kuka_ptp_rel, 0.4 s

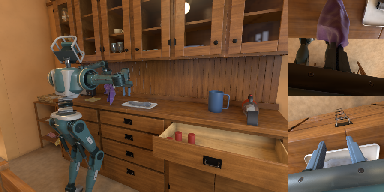R joints 90 96 -79 127 -83 99 -152, 301 -403 337, 0 0 -100, -4 100 0, 44. L joints 101 6 -80 87 102 -93 -104, 407 -80 415, -1 -15 -99, -13 -98 15, 3. Torso joints 443. Base. Camera -829 -1259 599, 84 50 -20, 51 -86 -3

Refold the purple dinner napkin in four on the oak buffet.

R: PTP_REL {A1 0.03, A2 -0.17, A3 0.07, A4 -0.01, A5 0.09, A6 0.07, A7 0.17}
R: GRIP(47.7)
L: PTP_REL {A1 -2.74, A2 8.16, A3 -0.61, A4 6.95, A5 -1.23, A6 1.54, A7 -1.69}
L: GRIP(3.2)
